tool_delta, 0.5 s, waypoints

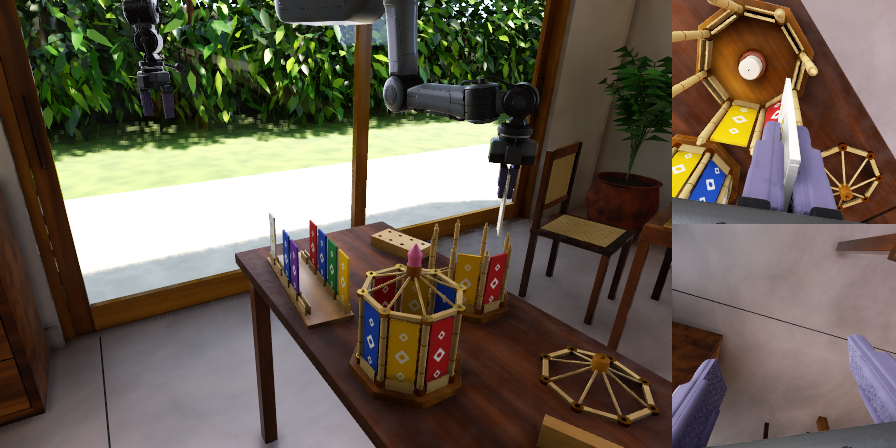R -556 182 1365, 0 100 0, 84 0 -54, 94. L 397 301 942, 0 100 0, 96 0 -28, 8. Base. Camera 600, 0 38 93, 100 -1 0

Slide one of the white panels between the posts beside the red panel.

R500500500500500500500 L496526500500500503492 B500500500
